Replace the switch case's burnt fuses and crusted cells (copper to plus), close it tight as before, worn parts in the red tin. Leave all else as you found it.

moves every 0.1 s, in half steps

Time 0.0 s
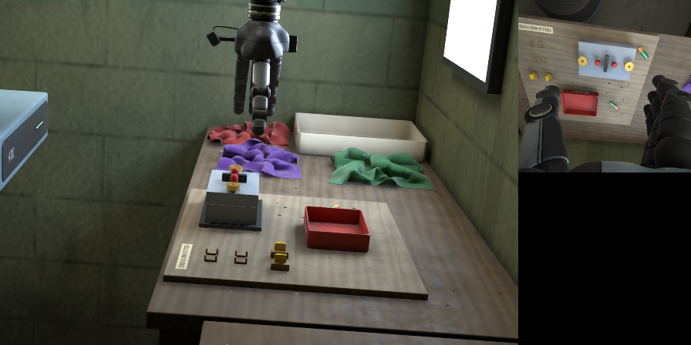C515 R502585648499600500496500600152t500408676i530590678m500590678r470590678e445441580

hold
Ri500503499r500503499
Ri500513494r500513494
Ri500520490r500520490
Ri500528483r500528483
Ri500521485r500521485
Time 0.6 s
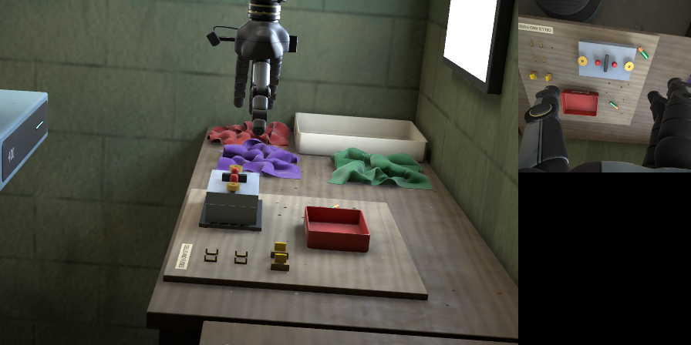C515 R502585648499600500496500600152t500407676i530616665m500590678r470616665e445441580

Ri500511491r500511491
Ri500505496r500505496
hold
Ri500507494r500507494
R500498500500504500500t500504500m500497500
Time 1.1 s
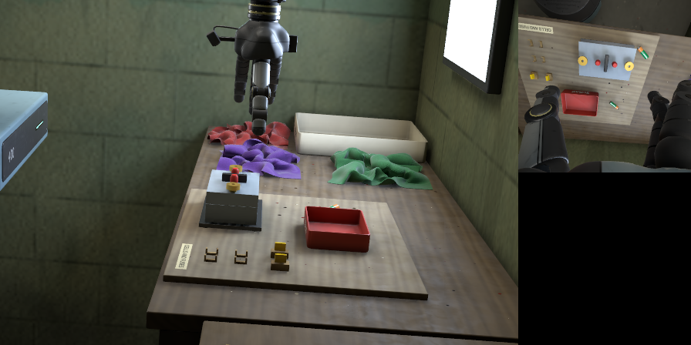C515 R502585648499600500496500600152t500408676i530622659m500590678r470623659e445441580

R497496501500510500500t500507500m500493500
R494496504500518500500t500510500m500490500
R491496507500526500500t500510499m500490499
R488496510500532500500t500510499m500490499
R486496510500536500500t500508500m500490500
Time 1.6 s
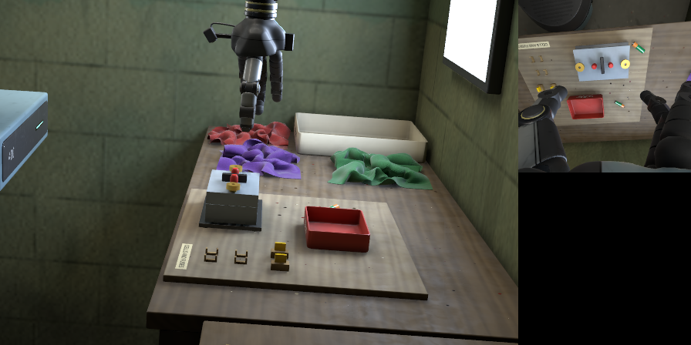C515 R500584650499600499518501598129t500422676i530625657m500574678r470625657e443441582

R486498510500536500500t500507500m500490500
R486500510500536500500t500506500m500489500
R486502510500538500500t500507500m500489500
R486506510500538500500t500507500m500489500
R488510509500538500500t500508499m500489500
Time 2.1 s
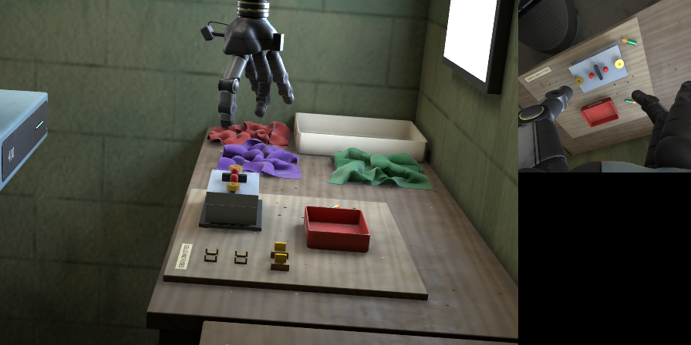C515 R496585652500600499550501587104t500431676i530625657m500558678r470625657e439440586

R491512507502536501500t500508500m500488500
R494514506502536501500t500509500m500488500
R494514504500538500500t500509500m500488500
R494516504500538500500t500509500m500489500
R494516504500536500500t500509500m500489500
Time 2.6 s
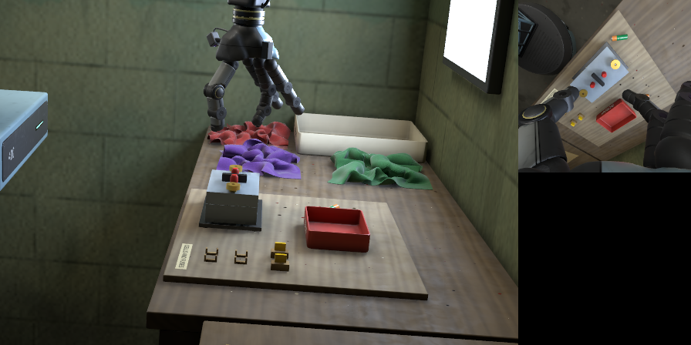C515 R495589654499600500576501565074t500443676i530625657m500541678r470625657e439440590

R497516501501536498500t500509500m500488500
R497516501501538498500t500510500m500488500
R497518501500538500500t500511500m500488500
R497518501500538500500t500511500m500495500
R499518502500536500500t500512500m500495500
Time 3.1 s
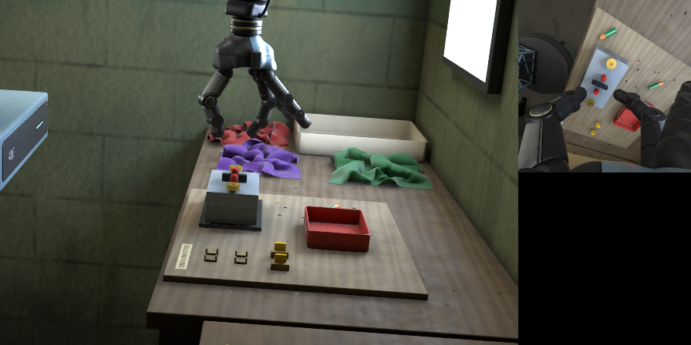C515 R494593654500600500593500536045t500457676i530625657m500526678r470625657e438441594

R497516501500536500500t500512500m500496500
R500516500500538500500t500512500m500497500
R500518500500538500500t500512500
R500516500500532500500t500505499i500499500m500492498r500499500
R498512499500526500500t500515495i500497503m500475490r500497503
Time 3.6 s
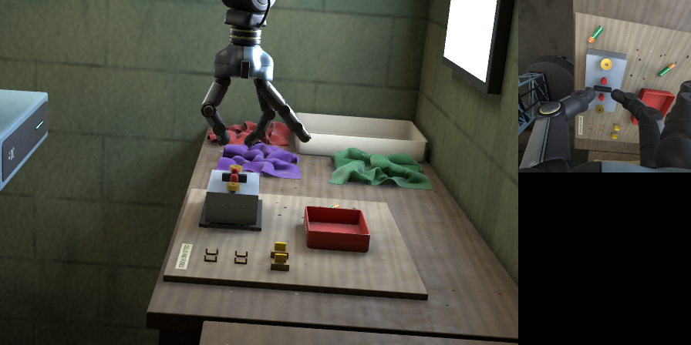C515 R494598655500600500600500505024t500472676i530623658m500519677r470623658e438443599

R500506500500518500500t500503500i500501499m500501501r500501499
R500504500500510500500t500501501m500509503
R500502500m500514505
Rt500499501
hold
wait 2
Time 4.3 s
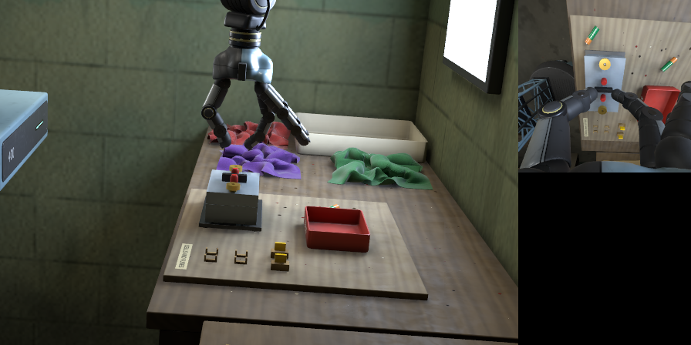C515 R494599654500600500600500498024t500475676i530625657m500522678r470625657e438443600

R498526499
R499552497
R501568498500502500500
R501560498
R499542497
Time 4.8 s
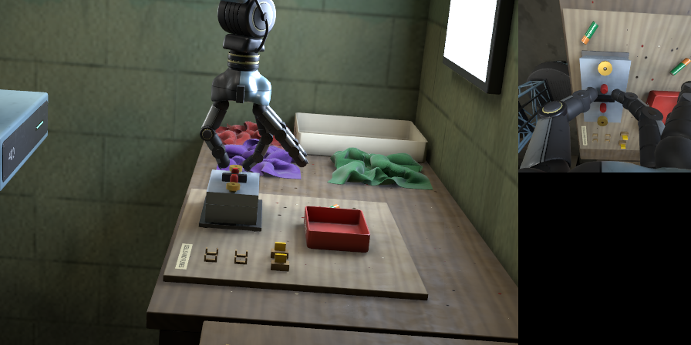C515 R494610654500600500600500497024t500475676i530625657m500522678r470625657e444449605

R501522498
hold
R500500500
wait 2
Rt500502500m500498500
Rt500505500m500495500
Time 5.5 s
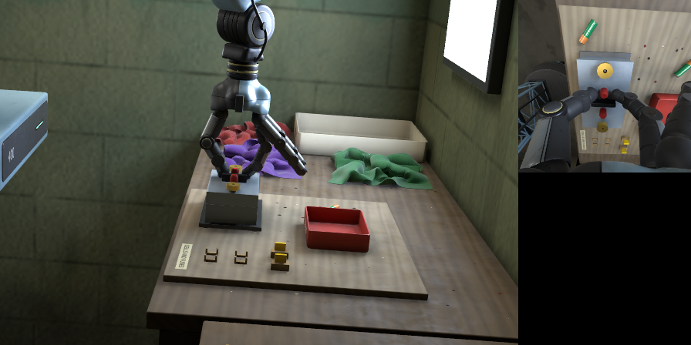C515 R494613654500600500600500497022t500476676i530625657m500521678r470625657e445450607

Rt500505500m500495500
Rt500505500m500494500
Rt500505500m500494500
Rt500505500m500494500
Rt500503499i500499501m500496498r500499501
Rt500506497i500496504m500489495r500496504
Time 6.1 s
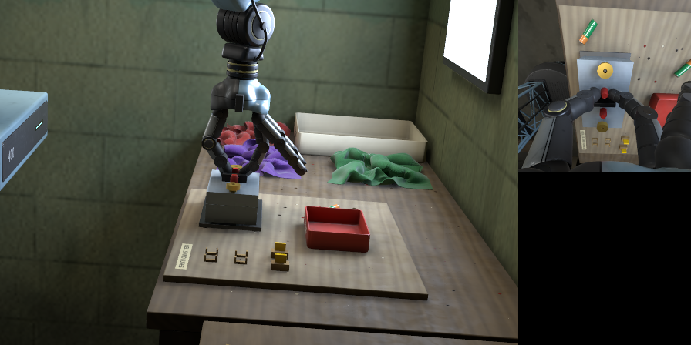C515 R494613654500600500600500497012t500481677i530625657m500516679r470625657e445450606

Rt500510495i500493506m500483492r500493506
Rt500511495i500492507m500482492r500492507
Rt500512495i500490508r500490508
R500496500t500511496i500493505r500493505
R500492500i500494504r500494504
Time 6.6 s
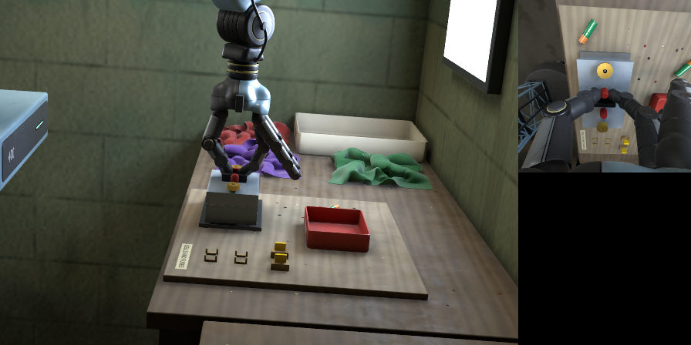C515 R494613654500600500600500497009t500482675i530613667m500515678r470613667e445450606

R498490499i500496503r500496503
R500488500i500495503r500495503
hold
Ri500498501r500498501
Ri500497502r500497502
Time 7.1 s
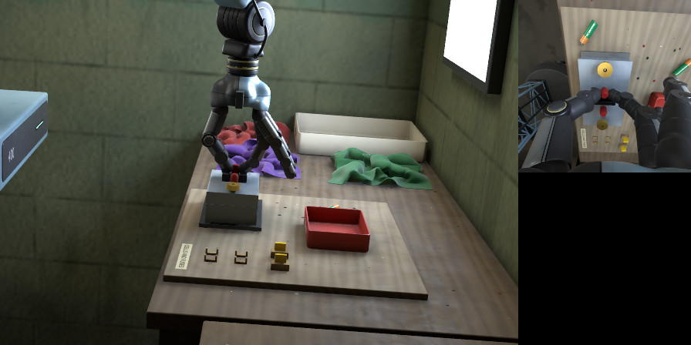C515 R494611654500600500600500497009t500482676i530605672m500515678r470605672e444449606

hold
hold
Rt500509497i500499500m500485494r500499500
R499496497t500508497i500501499m500487495r500501499
Rt500507497i500500499m500488495r500500499
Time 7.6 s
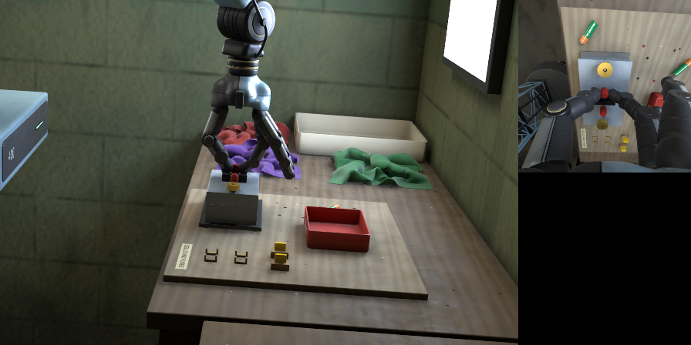C515 R494611654500600500600500497010t500482676i530603673m500515678r470603673e444449606

R500494500t500507498i500497501m500489496r500497501
R500492500t500506498i500496502r500496502
R500490500i500494503r500494503
R498490499m500490496
R500490500
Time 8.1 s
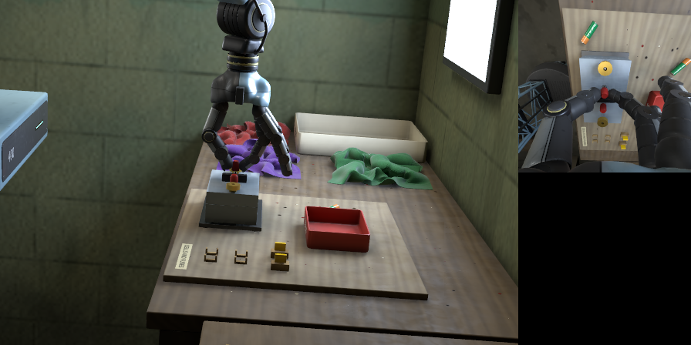C515 R494609654500600500600500497010t500482676i530597675m500515678r470597675e443448605

R500486500i500497501r500497501
R503484497500502500500
R512484491500520500500t500506498
R523488483500544500500
R535492474500574500500
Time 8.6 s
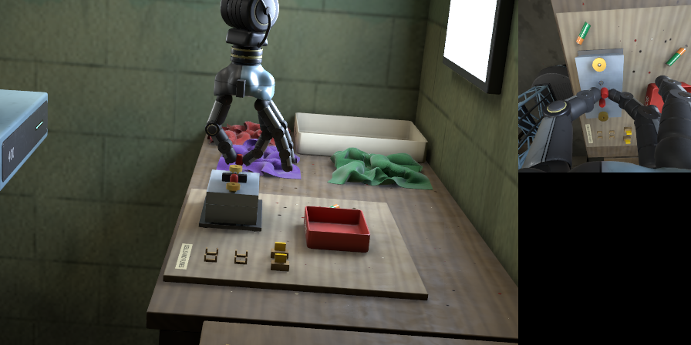C515 R495606653500600500599500488010t500482676i530594676m500515678r470594676e441447604

R544496467500596500500
R546498466502608501500
R547502464502612501500
R546512466500612500500
R543528471500608500500
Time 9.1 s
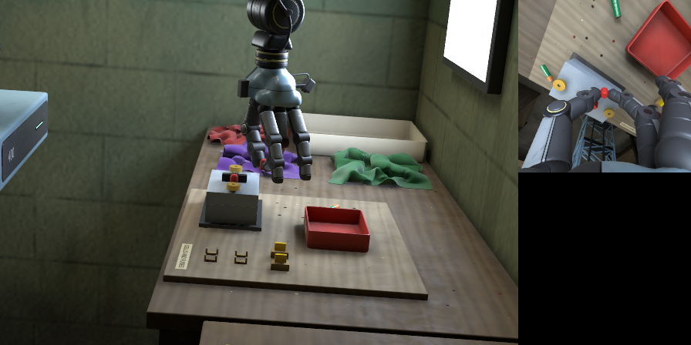C515 R508606644500600501543501410010t500482676i530594676m500515678r470594676e441449609

R535552474498586499500
R530570477498560499500
R521578484501530498500
R512576491501510498500
R504560495
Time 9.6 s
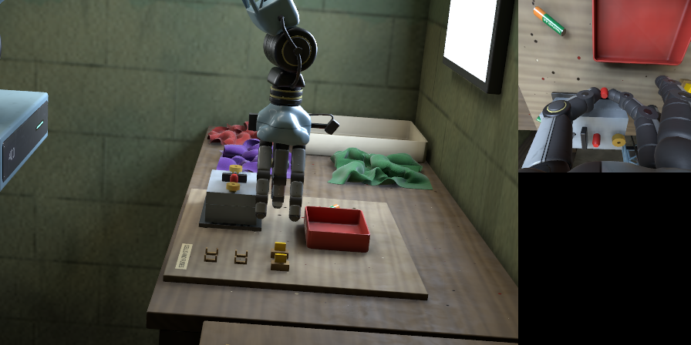C515 R514623639500600500497500400010t500482676i530594676m500515678r470594676e450460618

R500542500
R500526500
R498516499
R498510499
R500508500
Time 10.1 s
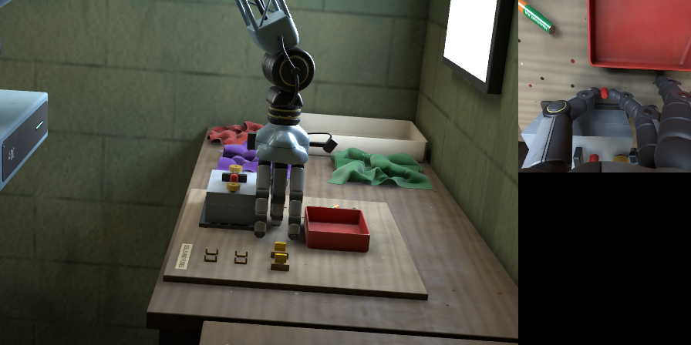C515 R514630639500600500497500400010t500482676i530594676m500515678r470594676e454464620

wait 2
Rt500503499m500495498
Rt500499500m500499500
Rm500501500
Rt500499500
Rt500499500m500501500
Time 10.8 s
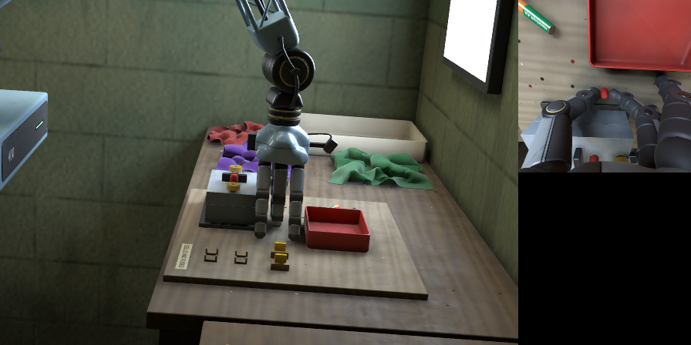C515 R515630639500600500497500400012t500481676i530594676m500516678r470594676e454464620

Rt500498500m500502500
Rt500494500i500502499m500506500r500502499
Rt500492500i500515492m500508500r500515492
Rt500491501i500520489m500508501r500520489
Rt500492501i500520488m500507501r500520488
R498500499i500515489r500515489
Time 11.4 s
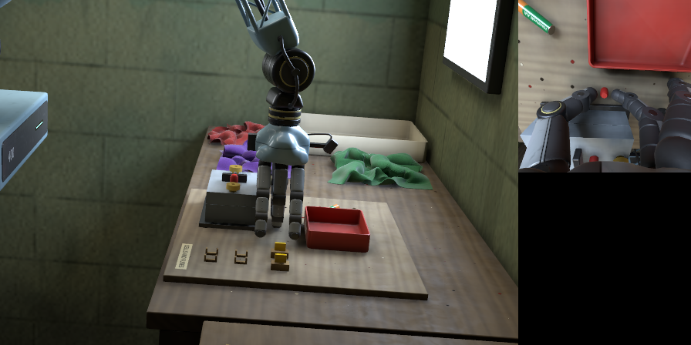C515 R515631639500600500497500400025t500474675i530613666m500522677r470613666e454464620

R498498499t500499500i500512491m500501500r500512491
R498490499t500504499i500504496m500494498r500504496
R501482498t500507498i500493506m500490497r500493506
R500468500500486500500i500492506m500491498r500492506
R500452500500464500500t500499501i500504496m500503502r500504496
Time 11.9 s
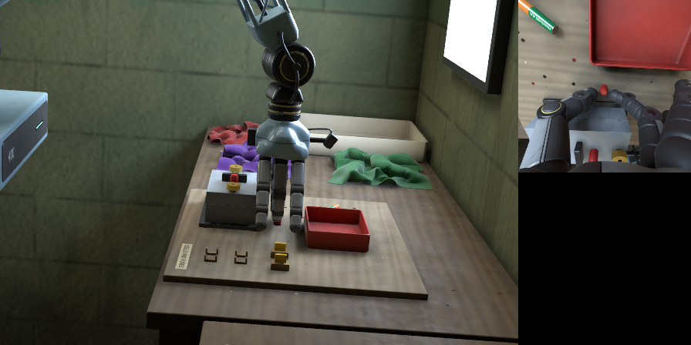C515 R514627639500600500501500400016t500477674i530617664m500516675r470617664e452462619

R496432501500438500500t500498502i500508493r500508493
R491414501500416500500m500506502
R480404501498402499500
R467406503498398499500
R444428507500398500500
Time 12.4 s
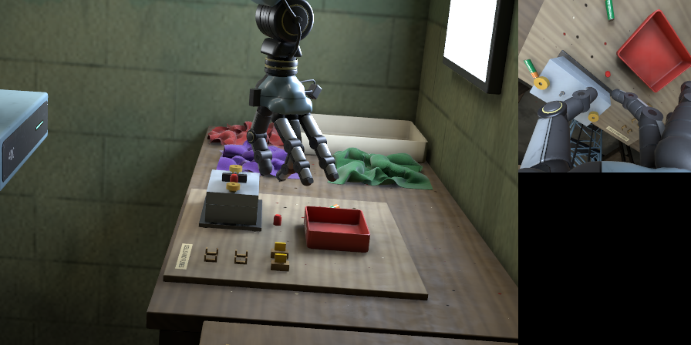C515 R510606640501600500568499427024t500475676i530624657m500522678r470624657e443448604

R421462512499400502500
R419494511497410501500
R436518511497426501500
R462526505499448502500
R484524503501472503500
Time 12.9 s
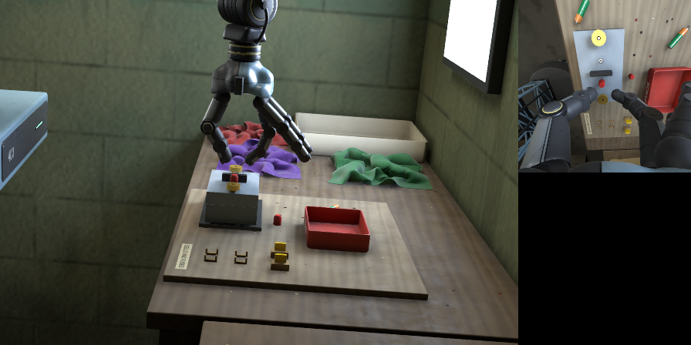C515 R494604642501600500600499492024t500475676i530624657m500522678r470624657e439443597

R496512501502488501500
R500504500500496500500
hold
R500500500
Re507500492
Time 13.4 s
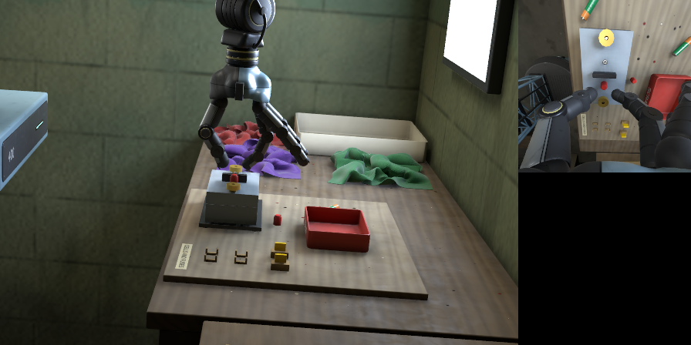C515 R493606642500600500600500498024t500475676i530624657m500522678r470624657e440443597

hold
hold
hold
R500526500
R500548500
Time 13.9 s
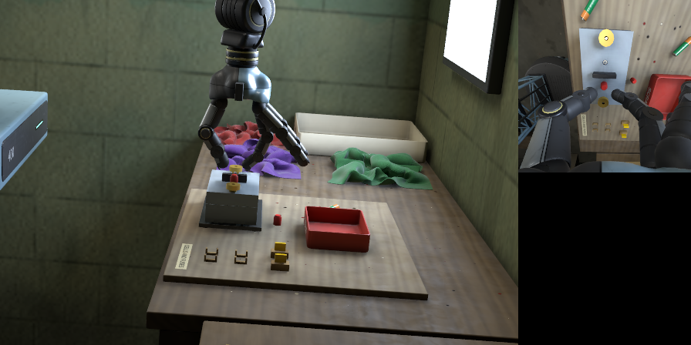C515 R493607642500600500600500497024t500475676i530624657m500522678r470624657e442444597

R500546500
R499522502
hold
hold
hold
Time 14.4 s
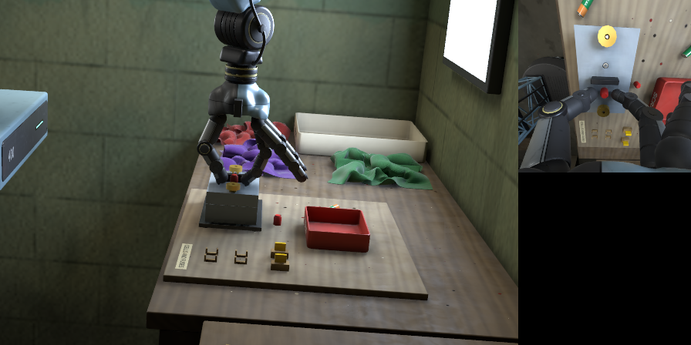C515 R493613642500600500600500497024t500475676i530624657m500522678r470624657e445447600

Rt500504500m500497500
R499502502t500506500m500495500
hold
R499502502t500506500m500495500
Rt500505500m500495500
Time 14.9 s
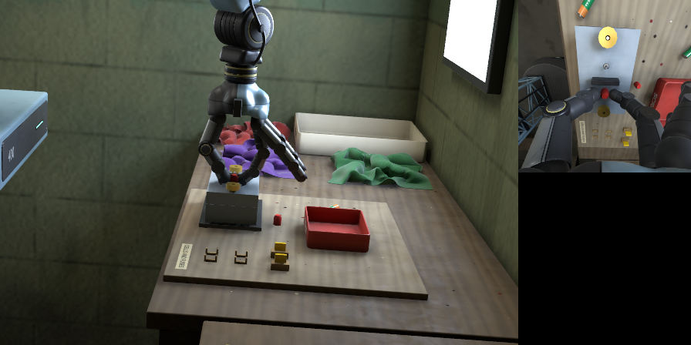C515 R493613643500600500600500497013t500481676i530624657m500517678r470624657e445447600

Rt500505500m500499500
R500502500t500503499i500499501m500495498r500499501
Rt500507497i500494505m500489495r500494505
Rt500510495i500493506m500482492r500493506
Rt500511495i500492506r500492506
R500498500i500492506m500482493r500492506
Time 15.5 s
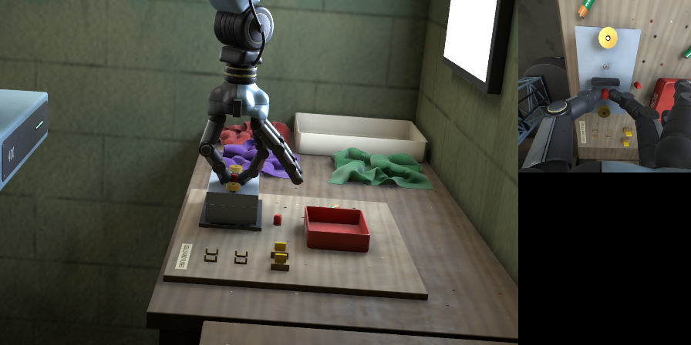C515 R493613643500600500600500497010t500483675i530617663m500516677r470617663e445447600

R500494500i500492506r500492506
R500490500i500492505r500492505
R500490500i500492505r500492505
R500490500i500492505r500492505
Ri500492505r500492505
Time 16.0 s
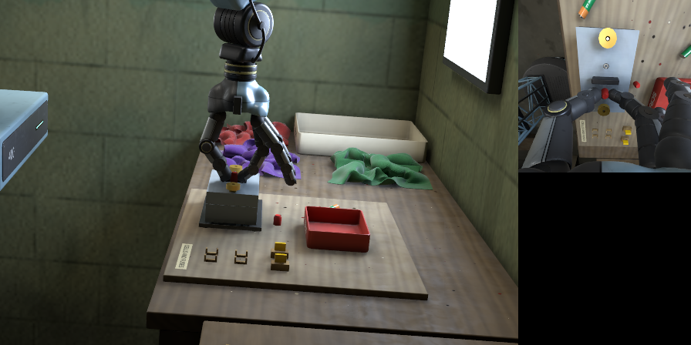C515 R493612643500600500600500497010t500483675i530605671m500516678r470605671e444446600

Ri500492505r500492505
Ri500493504r500493504
Rt500510496m500484493
Rt500508497i500498501m500486494r500498501
R500496500t500507497i500499500m500487495
Rt500507498m500488496r500499500
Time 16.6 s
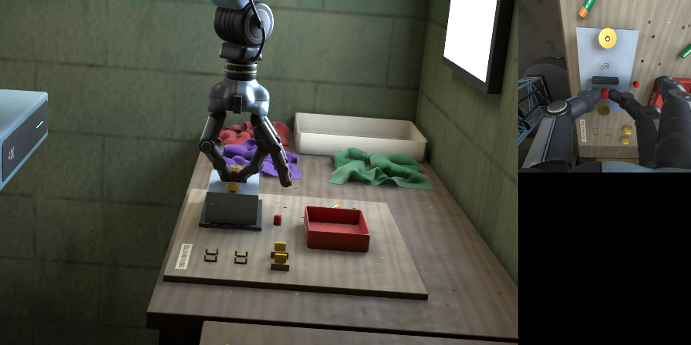C515 R493612643500600500600500497010t500483675i530597676m500516678r470597676e444446599

R500494500t500506498i500499500m500489496
R500492500i500498500r500499500
R500490500m500490496r500498500
R499488497t500506498
R499488497
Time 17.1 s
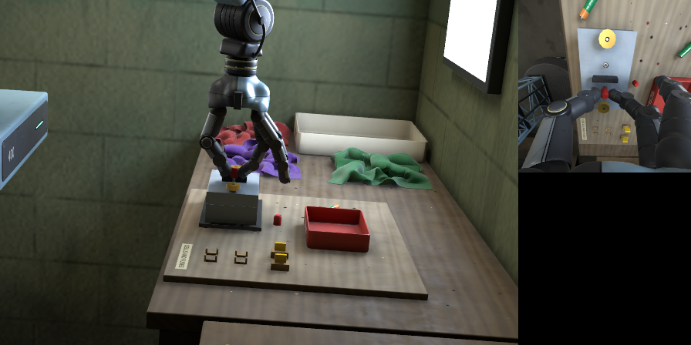C515 R493610643500600500600500497010t500482676i530594676m500516678r470594676e443445598

R500486500
R504484499500496500500m500491496
R519484494500478500500
R540488485500456500500
R563494478500434500500
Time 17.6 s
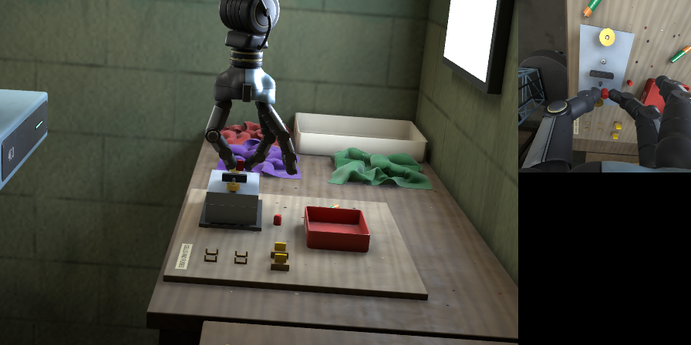C515 R497606641501600500599499513010t500482676i530594676m500516678r470594676e444444595

R577496475500420500500
R580506472500412500500
R581518470500408500500
R573540475500406500500
R560564481498402499500
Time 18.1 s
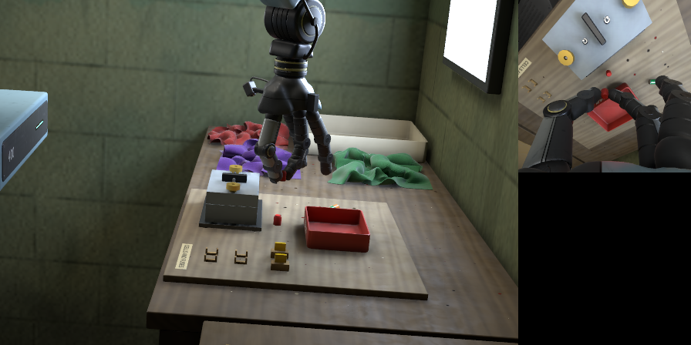C515 R517609635499600500561500579011t500482676i530594676m500516678r470594676e461453583

R539580486499404497500
R522580493501414498500
R508566496501438498500
R503548499501470498500
R499532502
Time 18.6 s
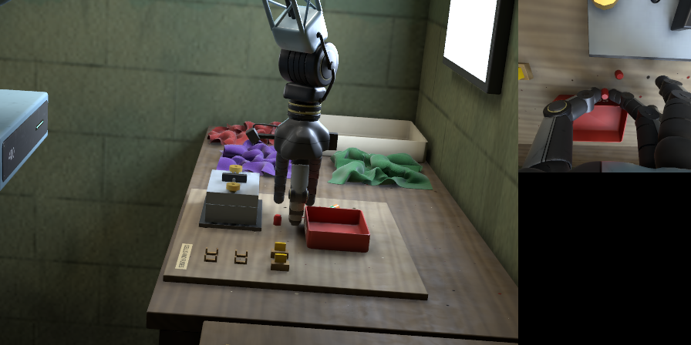C515 R523627633500600500502500600011t500482676i530594676m500516678r470594676e476466579

R497520501
R498514499
R500508500
R501504498
hold
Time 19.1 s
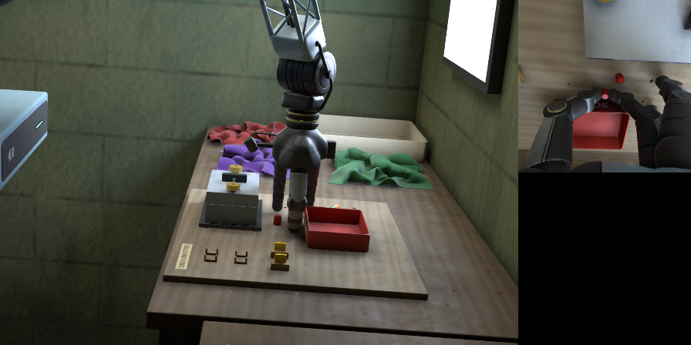C515 R522630633500600500502500600010t500483676i530594676m500516678r470594676e478468581

hold
R500504500
hold
Rt500502499m500495498
Rt500501500m500499500
Rt500499500m500501500
hold
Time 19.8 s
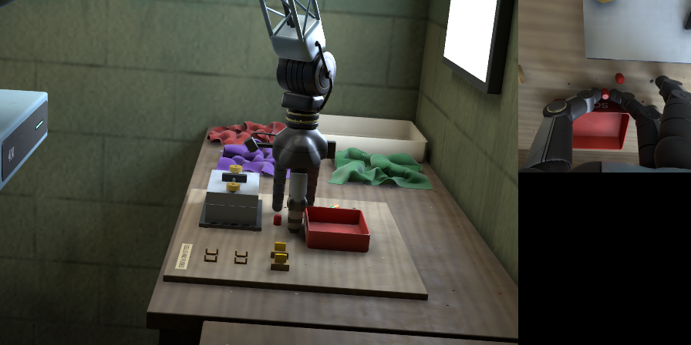C515 R522631633500600500502500600012t500482675i530594676m500517678r470594676e478468581

Rt500498500m500501500
Rt500497500i500502499m500501500r500502499
Rt500493501i500506498m500505500r500506498
R501504498t500488501i500517491m500510500r500518491
Rt500484501i500520489m500514500r500520489
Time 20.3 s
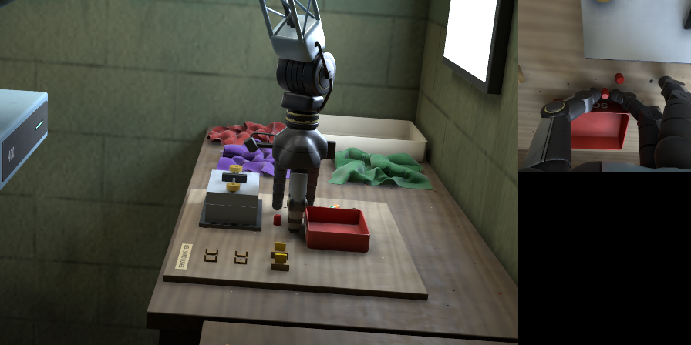C515 R522631633500600500502500600019t500479675i530601673m500521678r470602673e478468581

Rt500484501i500519488m500513500r500518489
Rt500486501i500514490m500509500r500513490
Rt500489501i500508493r500508493
R501502498t500498501i500505495m500498501r500506495
R501498498t500502501
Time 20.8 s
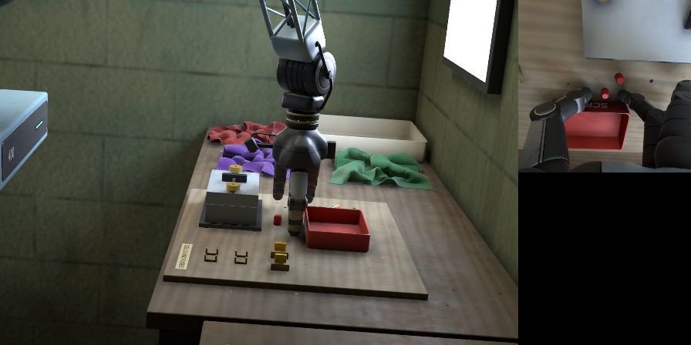C515 R522631633500600500502500600045t500466675i530621661m500533678r470620662e478468581

R501490498m500496501
R499482497t500501500m500498500
R498472499500514500500t500504499i500503497m500493498r500500499
R498466499500540500500t500507498i500498501m500490497r500495504
R499458502500570500500t500501500i500505495m500499500r500502498
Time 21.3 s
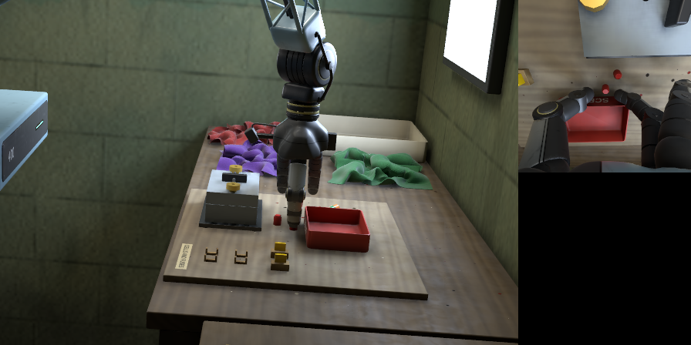C515 R522626633500600500515500599032t500470675i530617663m500525677r470619662e474464581

R497446503502594501500t500500501r500503497
R494438506502606501500t500498501i500511490r500503497
R491438507501608503500r500505496
R489442513499606502500r500509492
R486446516499602502500i500505496r500509492
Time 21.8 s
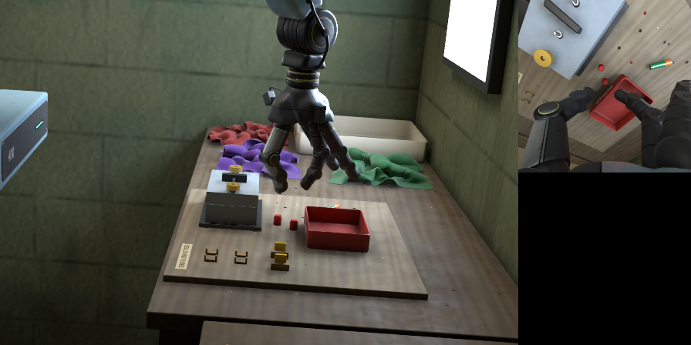C515 R521611635500600500587500549035t500470676i530621660m500528678r470620661e460453589

R482448521500600500500i500505496r500505496
R479454522500596500500
R475460527500594500500i500501499r500501499
R472468530501592503500
R469476533501590503500
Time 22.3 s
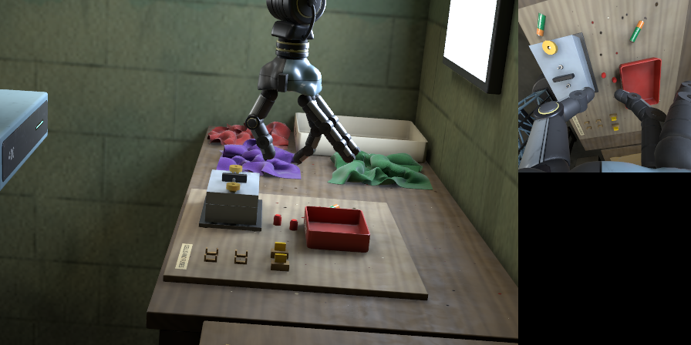C515 R515599641500600500593500464035t500470676i530624658m500528678r470625657e446447598

R470482536500588500500
R467490537500588500500
R465494538499588502500
R466498536499588502500
R465502538500588500500
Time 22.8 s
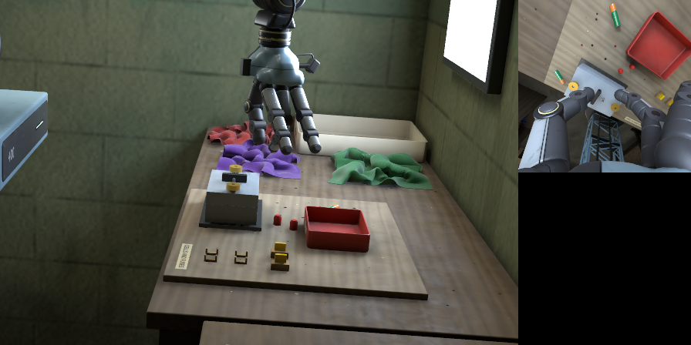C515 R507597650500600500539500408035t500470676i530624658m500528678r470625657e435446609

R465506538500588500500e465504538
R466508536500588500500
R467512537502590501500
R467518537502592501500
R469526533499594502500
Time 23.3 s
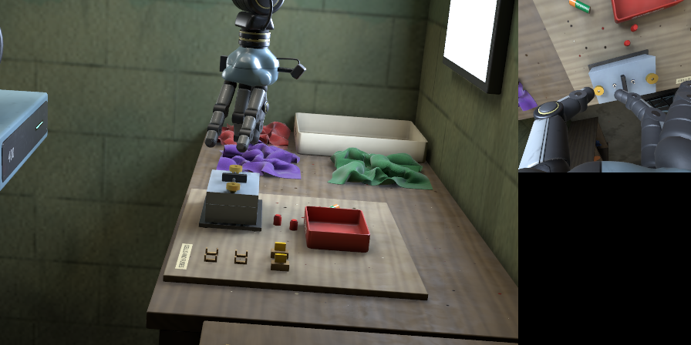C515 R498599660500600501460501408035t500470676i530624658m500528678r470625657e426448620

R475532527499588502500
R483536517500574500500e466532564
R491528507500554500500e463532561
R497516503500532500500e471524545
R500508500500514500500e484514526
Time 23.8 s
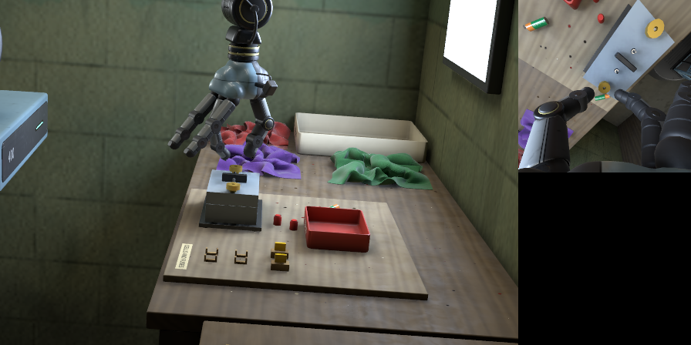C515 R494606665500600500416500446035t500470676i530624658m500528678r470625657e417455635

R501504498500504500500e490508516
Re489506513
hold
Re490504509
hold
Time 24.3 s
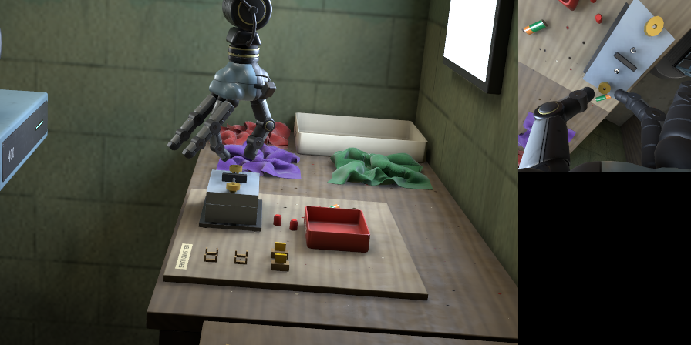C515 R494607664500600500415500448035t500470676i530624658m500528678r470625657e415456638

hold
hold
hold
R499520502
R497540503
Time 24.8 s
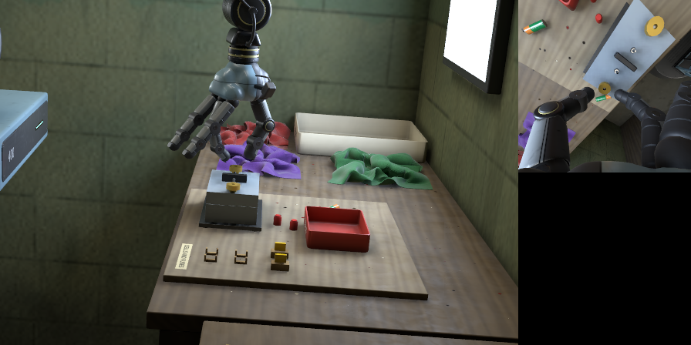C515 R494608665500600500415500448035t500470676i530624658m500528678r470625657e415457639

R497538503
R499518502
R500506500
R501506498
hold
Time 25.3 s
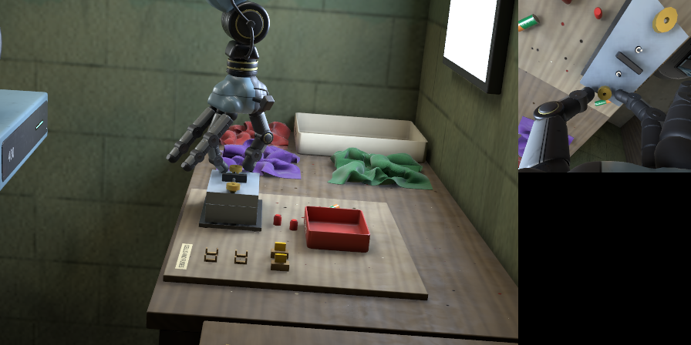C515 R494613665500600500415500448035t500470676i530624658m500528678r470625657e417460641

hold
R500500500t500503500m500497500
R501496498t500506500m500494500
Rt500510500m500491500
R501498498t500502500i500501499m500497500
Rt500507498i500498501m500489497r500496503
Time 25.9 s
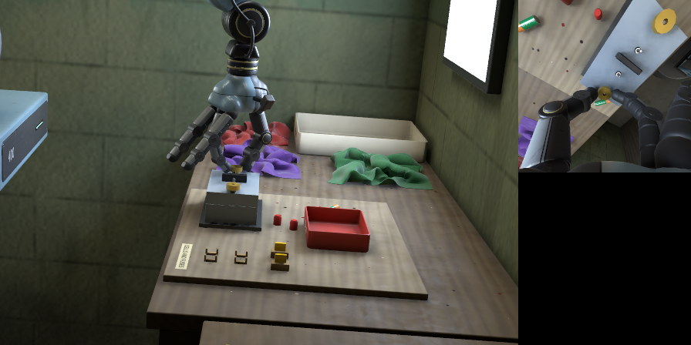C515 R494613665500600500415500448023t500476676i530623658m500522678r470625657e417460641

Rt500512496i500494505m500481493r500493506
R500500500t500513495i500492507m500479492r500493506
Rt500514495i500493505m500479492r500492506
Ri500503497r500506495
Ri500504497r500507494
